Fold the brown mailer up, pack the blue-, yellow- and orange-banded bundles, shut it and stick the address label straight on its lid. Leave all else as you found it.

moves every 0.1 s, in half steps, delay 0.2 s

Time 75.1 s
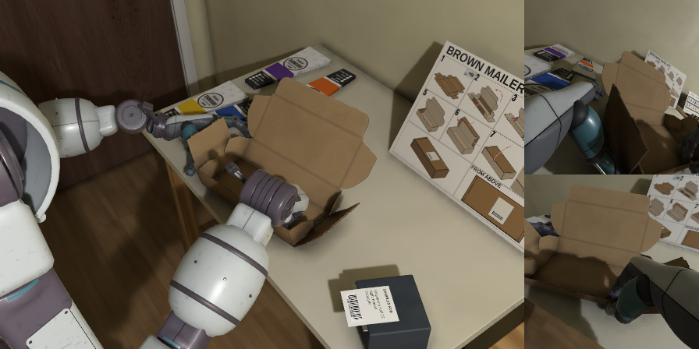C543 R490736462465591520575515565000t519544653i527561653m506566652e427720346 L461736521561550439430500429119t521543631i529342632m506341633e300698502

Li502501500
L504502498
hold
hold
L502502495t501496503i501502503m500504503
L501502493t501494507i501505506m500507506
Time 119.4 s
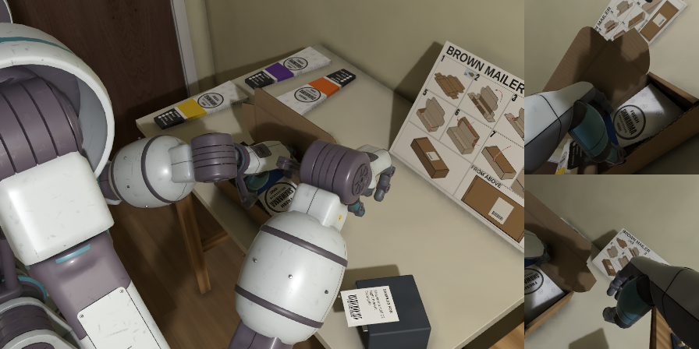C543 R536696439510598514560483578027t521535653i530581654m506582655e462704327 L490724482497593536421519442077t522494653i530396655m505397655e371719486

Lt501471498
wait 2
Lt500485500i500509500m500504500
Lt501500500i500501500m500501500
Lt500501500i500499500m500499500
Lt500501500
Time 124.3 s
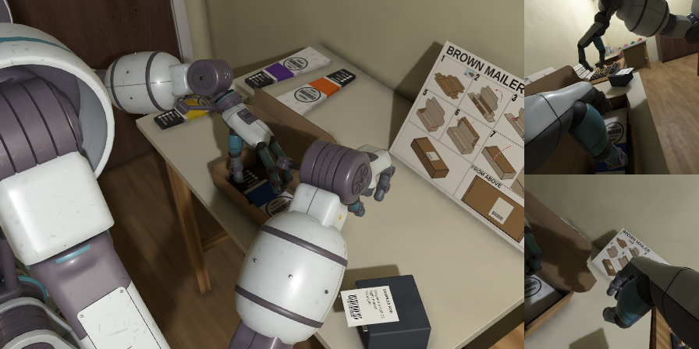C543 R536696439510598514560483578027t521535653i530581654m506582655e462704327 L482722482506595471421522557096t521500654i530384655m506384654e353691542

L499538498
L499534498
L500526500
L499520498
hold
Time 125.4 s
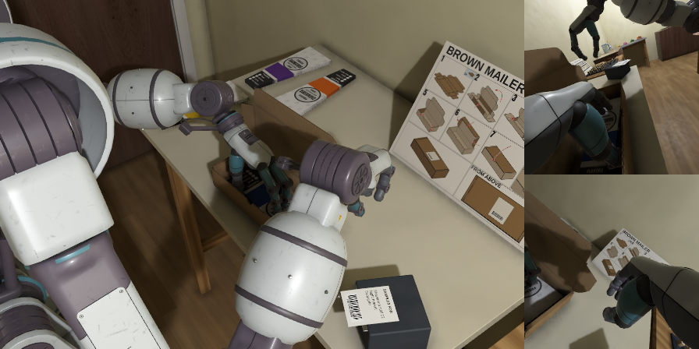C543 R536696439510598514560483578027t521535653i530581654m506582655e462704327 L482734481506595471421522556096t521501653i530384655m506384654e351694538

L520500482t500498500
L523500478
L525500477t500497500
L525500479
L522500481
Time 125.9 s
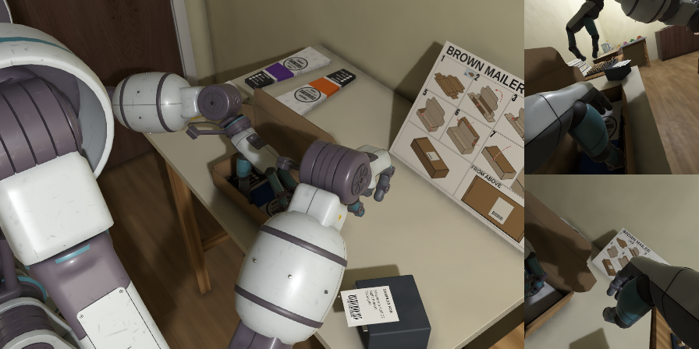C543 R536696439510598514560483578027t521535653i530581654m506582655e462704327 L487734477506596471420522557097t522501653i530384655m506384654e356696535

L518500482
L513500485
L507498492
L501490497t499499500
L497482499
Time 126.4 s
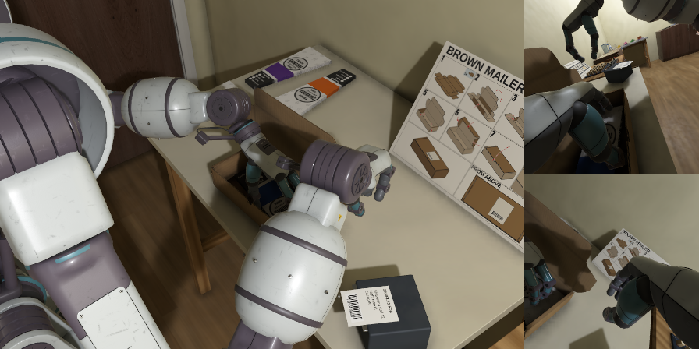C543 R536696439510598514560483578027t521535653i530581654m506582655e462704327 L492734472506595471421522556095t522500653i530384655m506384654e362698533

L494474501t499500500
L493470503t500501500
L492462506
L491456509
L491448513
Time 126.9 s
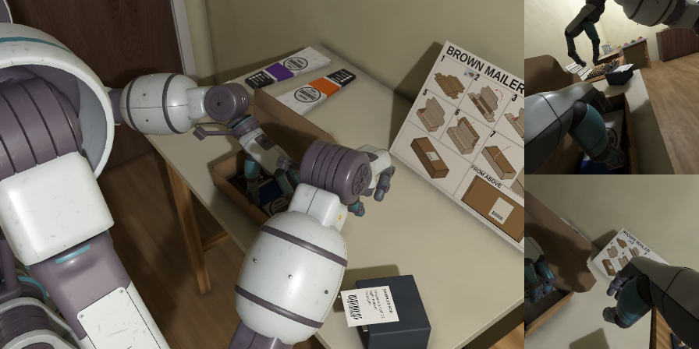C543 R536696439510598514560483578027t521535653i530581654m506582655e462704327 L491730472506595471421523556095t521500653i530384655m506384654e362697534

L491446513
L492462511
hold
hold
hold
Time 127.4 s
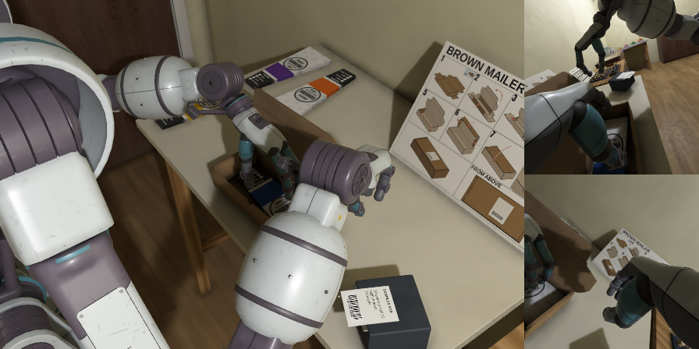C543 R536696439510598514560483578027t521535653i530581654m506582655e462704327 L489718475507595471421523556096t521500653i530384655m506384654e361694538

hold
hold
L470492534506502499500
L439482571511504499500
L418478597515506499500
L412484600513506500500
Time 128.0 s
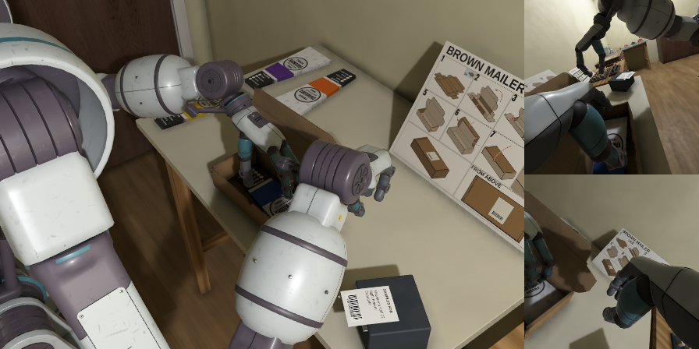C543 R537697439510598514560483578027t521535653i530581654m506582655e462704327 L487717476506596472421522557096t521500653i530384655m506384654e360693540

L413490601514508502500
L414492603512510503500
L413494606512510503500
L413498610512510501500
L416502616512512501500
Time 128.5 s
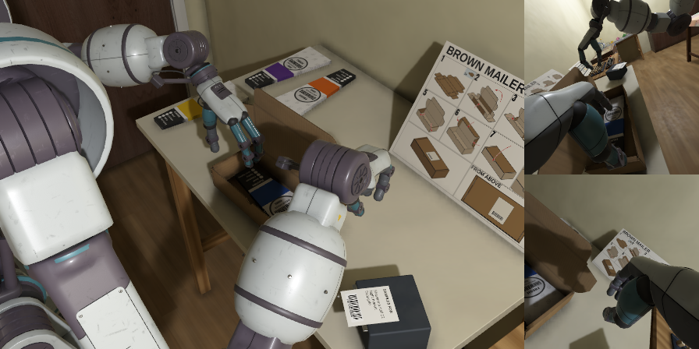C543 R536696439510598514560482578027t521535653i530581654m506582655e462704327 L466713502506598483425515564096t521500653i530384655m506384654e337677553

L420506620512514503500
L429508625511516504500
L437510628510516502500
L446514628508514503500
L457516627508514503500
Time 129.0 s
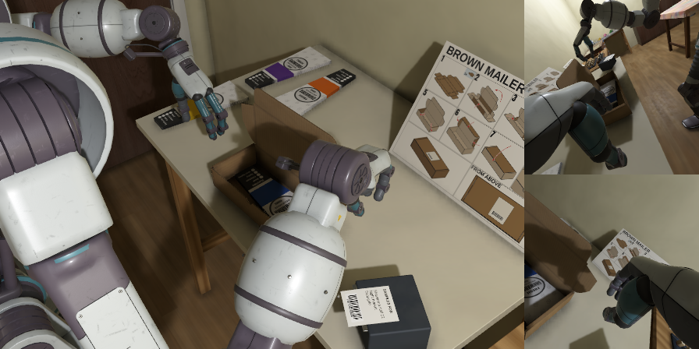C543 R536696439510598514560482578027t521535653i530581654m506582655e462704327 L446713531504600493432508573096t521500653i530384655m506384654e318659559

L469520621506512504500
L480524616504510505500
L492528608504508505500
L503530603504508503500
L515534597504506503500
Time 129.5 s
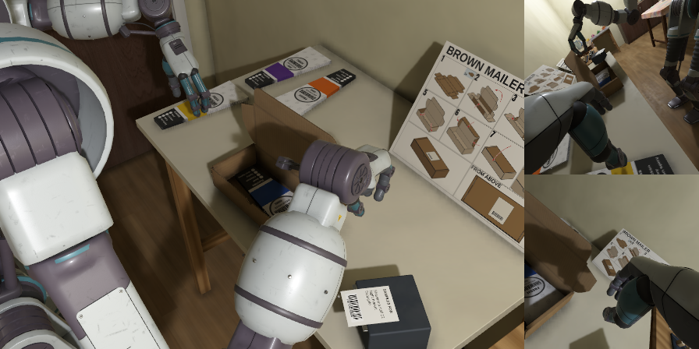C543 R536696439510598514560483578027t521535653i530581654m506582655e462704327 L435717562502600497441503580096t521500653i530384655m506384654e315653562

L524532588504504503500
L520522555
hold
L501502502
L499500498
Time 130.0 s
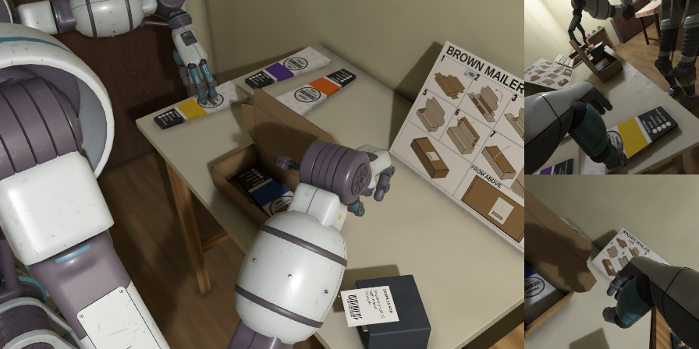C543 R536697439510599514560483578027t521535653i530581654m506582655e462704327 L438724584501600498444502583096t521500653i530384655m506384654e328659563

hold
L498516501
L497540504
L496556502
L498550501
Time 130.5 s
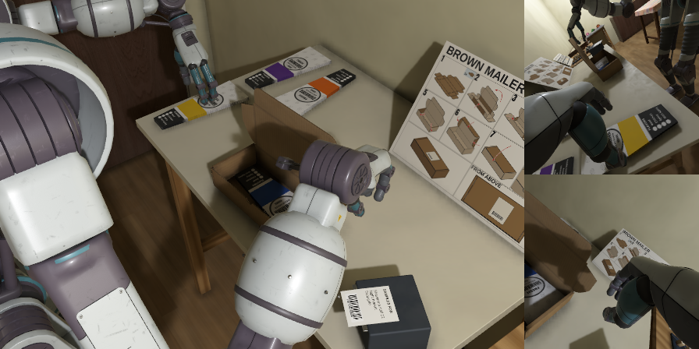C543 R536696439510598514560483578027t521535653i530581654m506582655e462704327 L438725584500600499444501583096t521500653i530384655m506384654e328659563

L498536501
L500528500
L500522500
L500516500
L500508500
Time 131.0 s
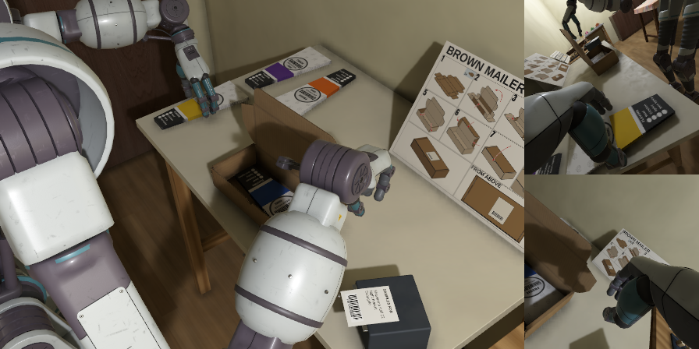C543 R536696439510598514560483578027t521535653i530581654m506582655e462704327 L437736585500600499444501583096t521500653i530384655m506384654e330663561

L500508500
hold
hold
L498506501t500495500i500503500m500504500
Lt500492500i500506500m500507500
Lt500489501i500509500m500511501
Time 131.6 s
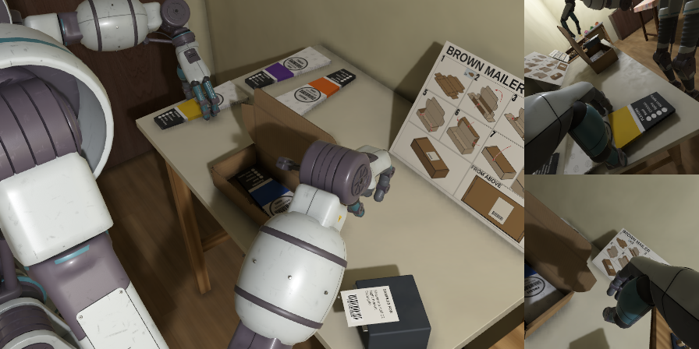C543 R536697438510598514560483578027t521535653i530581654m506582655e462704327 L438738585500600500444500583096t521501653i530384655m506384654e330664560

L500504500t500486501i500510500m500512501
Lt500497501i500499500m500500501
Lt501489500i500503500m500501499
Lt501479499i500509500m500504499
Lt502472498i500516499m500508499
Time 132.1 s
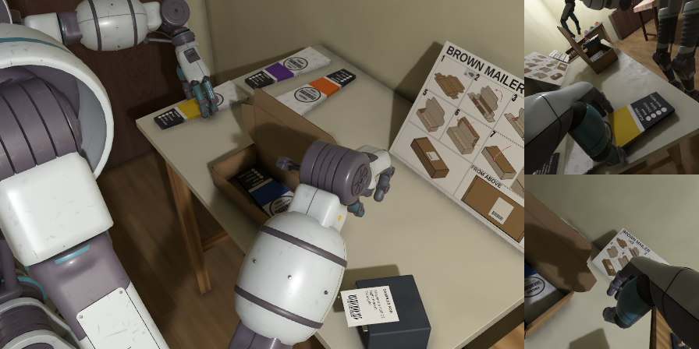C543 R536696439510598514560483578027t521535653i530581654m506582655e462704327 L437737585500600500444500583082t521495653i530393655m506392655e330664560

Lm500509499
Lt501472498i500517499m500512499
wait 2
L500480500t501471497
L500454500e489478510
L501436502e486470513
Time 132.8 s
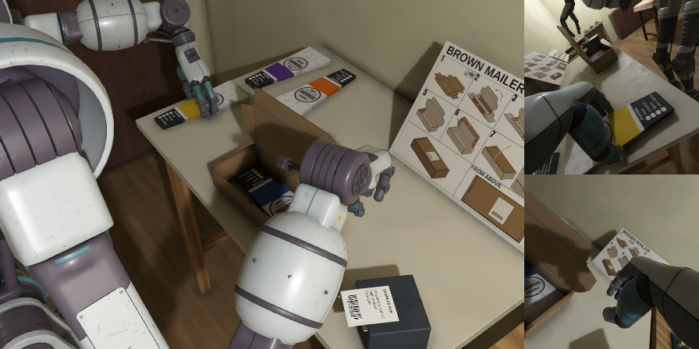C543 R536696439510598514560483578027t521535653i530581654m506582655e462704327 L437737585500600500444500583077t521492653i530396655m506393654e330664561

L500438496
L498446472498494501500
L497446448500486500500
L496450413500476500500
L498452385500466500500
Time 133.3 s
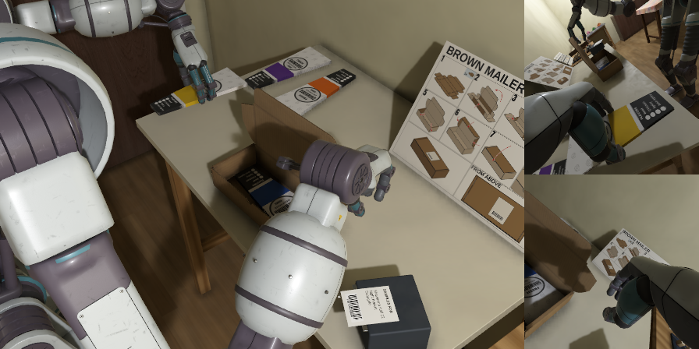C543 R537696439510598514560483578027t521535653i530581654m506582655e462704327 L438723582500600500442500581077t521492653i530395655m506392654e326658563

L501462373497460499500
L505476376497458499500
L510490391497456499500
L513498403500454500500
L515500411500450500500
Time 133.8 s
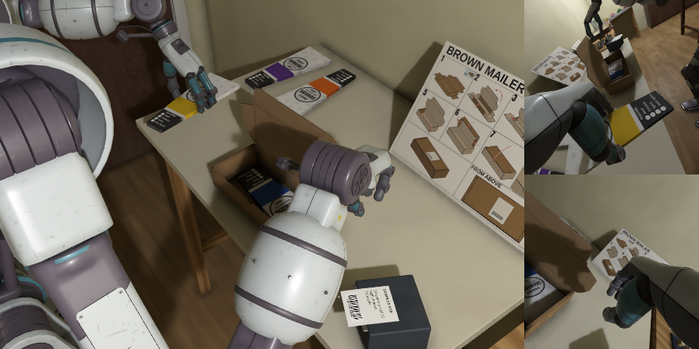C543 R536696439510598514560482578027t521535653i530581654m506582655e462704327 L438714554499600501420499560077t521492653i530395655m506392654e311650561

L516502413498446501500
L519500415499444498500
L525500417500442500500
L536500418500444500500
L549500421502448499500
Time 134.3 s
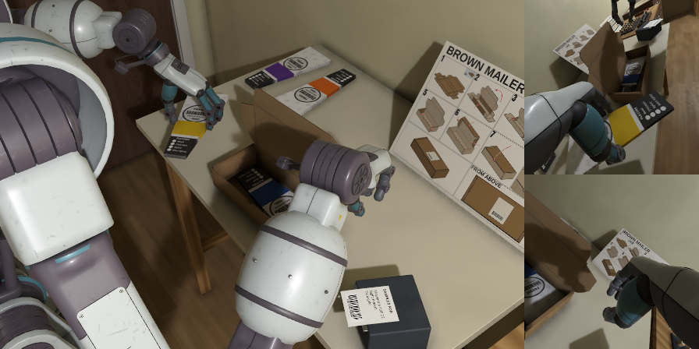C543 R536696439510598514560483578027t521535653i530581654m506582655e462704327 L442714532498600500402498518077t521492653i530395655m506392654e307653557

L566498424503452496500
L578496423502454495500
L586496415502456490500
L586496406505458487500
L588494396507460483500
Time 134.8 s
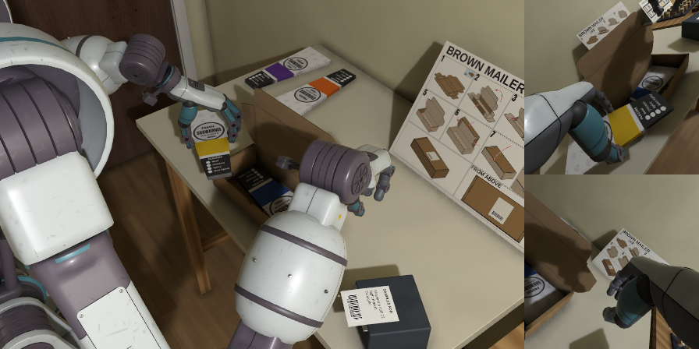C543 R536696439510598514560483578027t521535653i530581654m506582655e462704327 L457714512501600499403500475077t521492653i530395655m506392654e322682543

L590492392507460481500e621600373
L599492393508462479500e624584370
L601492405508466479500e617564378
L569496436507478486500e578536418
hold
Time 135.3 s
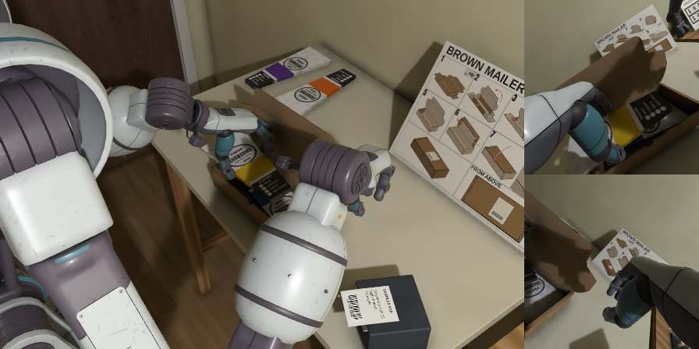C543 R536696439510598514560483578027t521535653i530581654m506582655e462704327 L481713487516599506419516444077t521492653i530395655m506392654e351710514

L504500498
hold
hold
hold
L503500496
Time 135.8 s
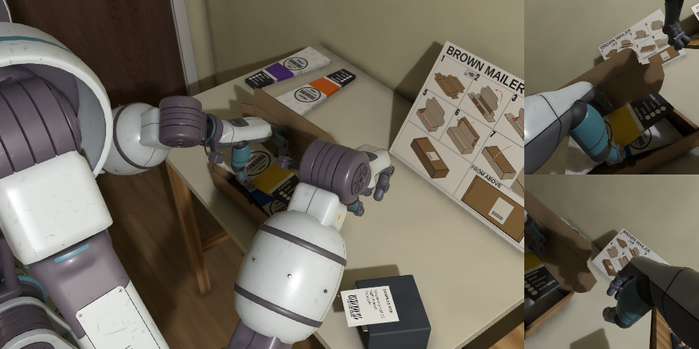C543 R536696439510598514560483578027t521535653i530581654m506582655e462704327 L487712482520598509423521439077t521492653i530395655m506392654e361714504

L504500498
L504500498
hold
hold
hold
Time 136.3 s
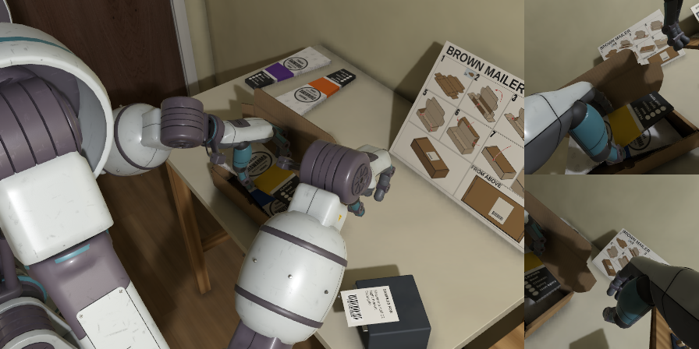C543 R536696439510598514560483578027t521535653i530581654m506582655e462704327 L488712481520598509423521439077t521492653i530395655m506392654e362714504

L500508504492500497500
L500516509485502492500
L498522510485502492500
L498520510489502492500
L501522506
L502524504
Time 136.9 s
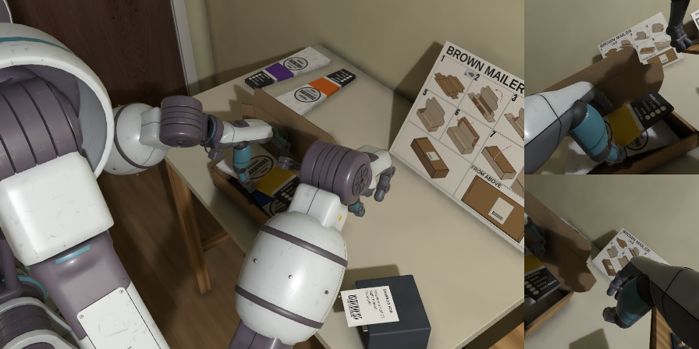C543 R536696439510598514560483578027t521535653i530581654m506582655e462704327 L488715482523597502424519439077t521492653i530395655m506392654e357714504

L503524501t500472498m501511499
L504524503
L504526503e493498503
L503524501
L501516502
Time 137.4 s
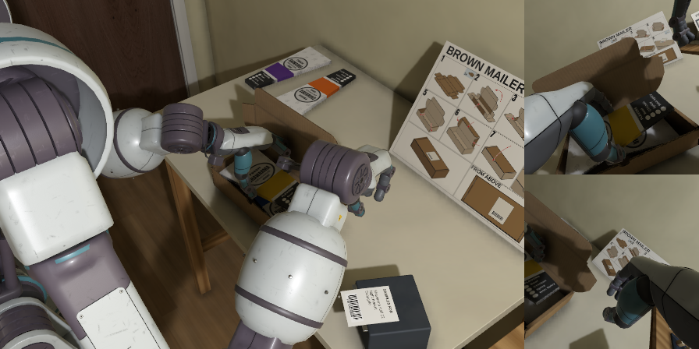C543 R536696439510598514560483578027t521535653i530581654m506582655e462704327 L488721483525597499424520438077t521492653i530396655m506392655e352714504

hold
hold
hold
hold
hold
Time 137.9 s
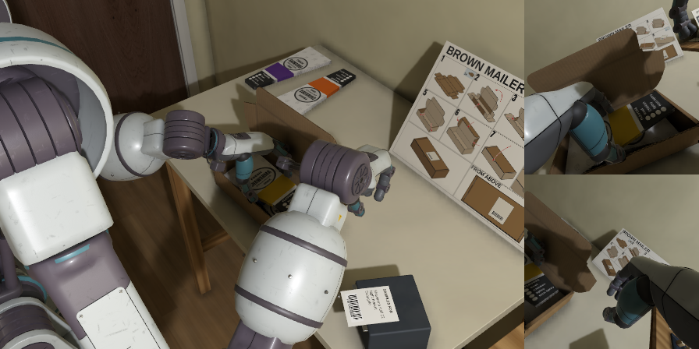C543 R536696439510598514560483578027t521535653i530581654m506582655e462704327 L489724483525597499424520438077t521492653i530396655m506392655e351714504

L498498501
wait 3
Lt501486500i499508500m500506500
Lt499500500i500501500m500501500
Lt500501500i500499500m500499500
hold
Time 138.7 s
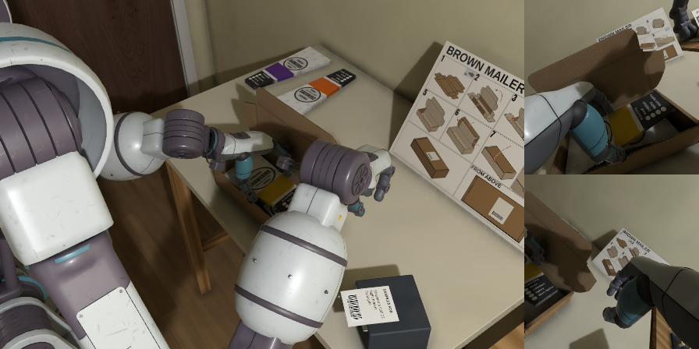C543 R536696439510598514560483578027t521535653i530581654m506582655e462704327 L488724483525597499424520438078t521492653i530395655m506392655e351714504

Lt500501500i500499500m500499500
Li500499500m500498500
Lt500504500i500497500m500496500
Lt500505500m500495500
Li500498500
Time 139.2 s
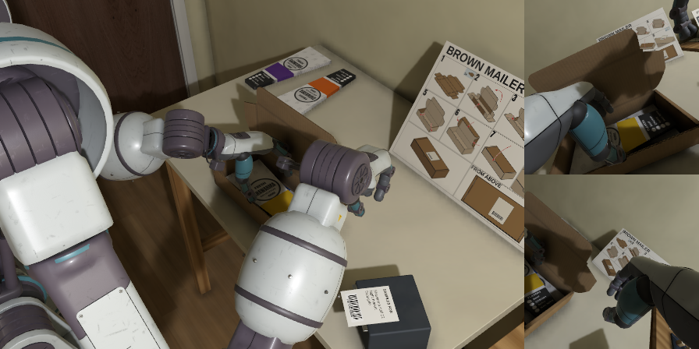C543 R536696439510598514560483578027t521535653i530581654m506582655e462704327 L488724483525597499424520438081t520493653i530393655m506391655e351714504

Lt500506500m500495500
L500500500t501506499m500495499
Lt501507499
Lt501507499
L500498500t501508499
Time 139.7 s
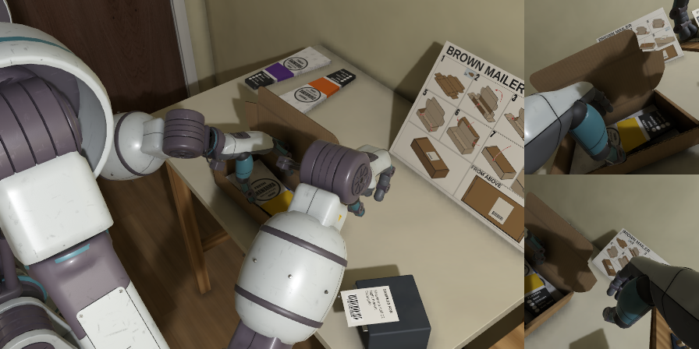C543 R536696439510598514560483578027t521535653i530581654m506582655e462704327 L488724483525597499424519438084t520494654i530391655m506388655e351714504

L500490500m500496500
L497476499
L495462498501500502500t501507499
L492454497504498505500t500499500
L488452497511498510500t499496501e540500505
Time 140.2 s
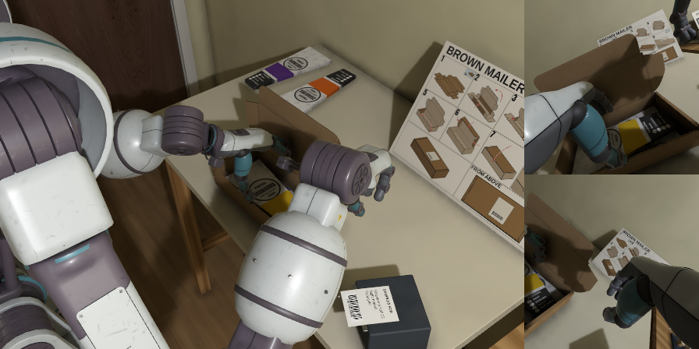C543 R536696439510598514560483578027t521535653i530581654m506582655e462704327 L488721483525597499424520438092t521501653i530391655m506385654e352714504

L482450495519498517500t499495501i500499500m500502500e559498507
L485458496519498517500t500496501i500498500m500504501e557498504
L492476497511498510500m500504500e536498501
hold
hold
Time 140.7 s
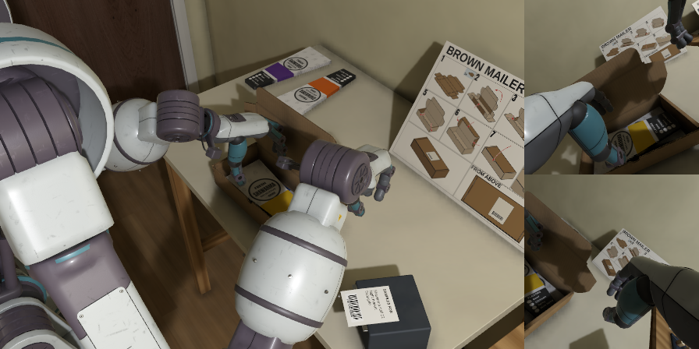C543 R537696439510598514560483578027t521535653i530581654m506582655e462704327 L484710483516598511423519439088t521497653i530390655m506387655e362714505

hold
R492500493 L462508541495508509500t501503500i500496500m499497500
R485500483 L424514583490518516500t501504500i500495500m499495500e406464581
R479498479 L404516615489526519500e376438615
R475496481 L409514619489532519500m500498500
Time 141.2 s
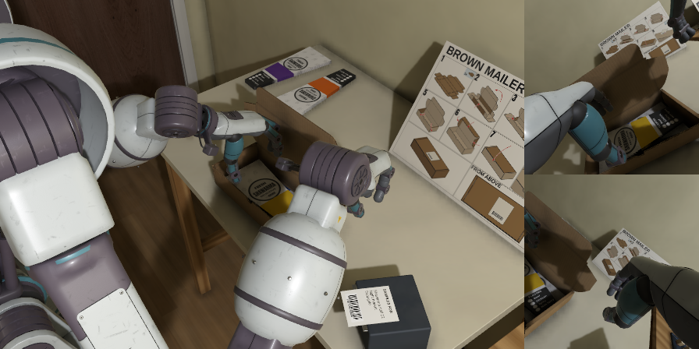C543 R536697437510598514560483578027t521535653i530581654m506582655e461704327 L480711488512599510420515441090t521497654i530387655m506387654e361713507

R479500479 L412514613490538516500
R482502477 L416510602491542513500
R491500482 L421506589495550509500
R497500490498502501500 L426504582497556504500
R500500496 L437502577497558499500
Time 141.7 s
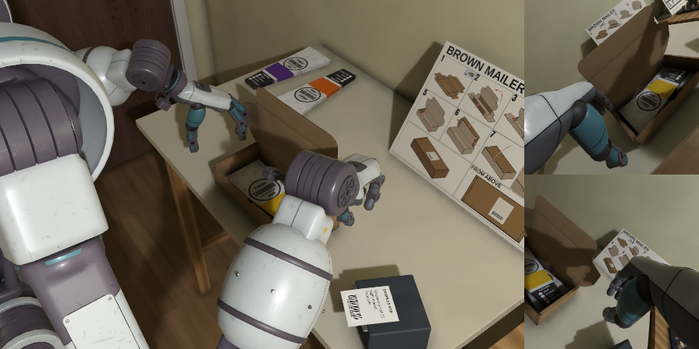C543 R531696432511598514560482578027t521535653i530581654m506582655e455703321 L457714514499600500405499469095t522500654i530384655m506384654e329693535

R501500497 L450500571497560499500
L462500565497562499500
R503502496 L470500559497562499500
R503500496 L477500558496562497500
R502500495 L483500552496560497500
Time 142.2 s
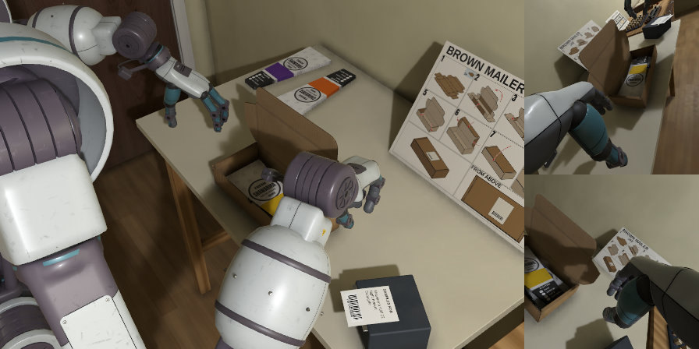C543 R530696431510599513560483578027t521535653i530581654m506582655e455702320 L443714532498600501402498521095t522500654i530384655m506384654e308660554

L501500548498550496500
R501500497 L520498541499536498500
L551494546497524499500
L579488558496516497500
L599488568496512497500
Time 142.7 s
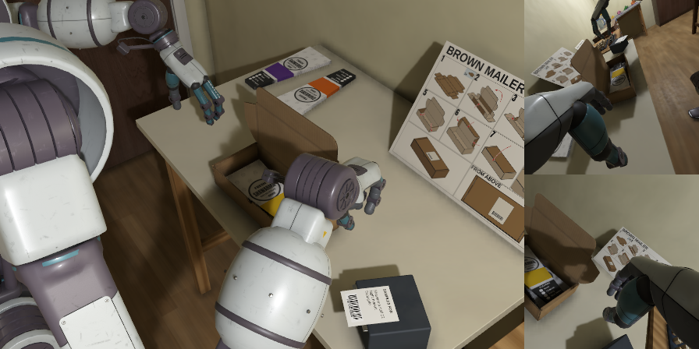C543 R531696430510599513560483578027t521535653i530581654m506582655e455702319 L443713544501600500419501559095t522500654i530384655m506384654e311653560

L605488572499510498500
L600490565500510500500
L591494556500510500500
L582498545502510499500
L579502540504510498500
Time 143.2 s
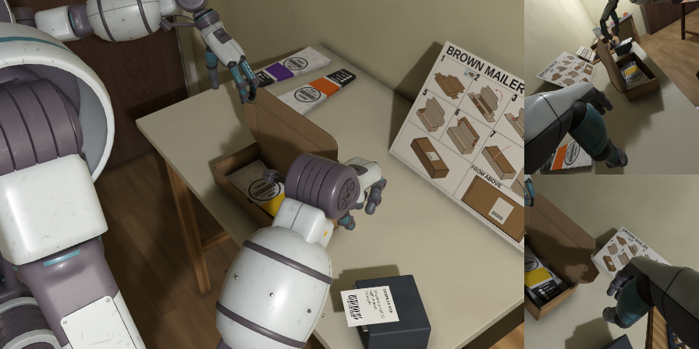C543 R531696430510599513560483578027t521535653i530581654m506582655e455702319 L467711560502600497426504567095t522500654i530384655m506384654e338664562

L576504534504508500500
L577504532503508501500
R502500499 L575506526503508501500
L574510520504510503500
L571512515505508502500
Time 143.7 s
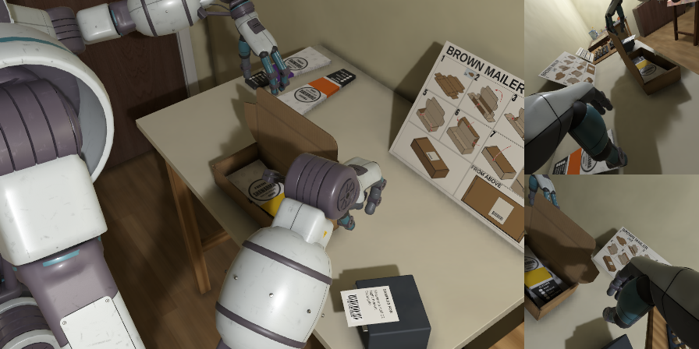C543 R531696430510599513560483578027t521535653i530581654m506582655e455702319 L487711570502600497432504573095t522500654i530384655m506384654e363667562

L567512510505508502500
L543508506
L517502503
L499500503
hold
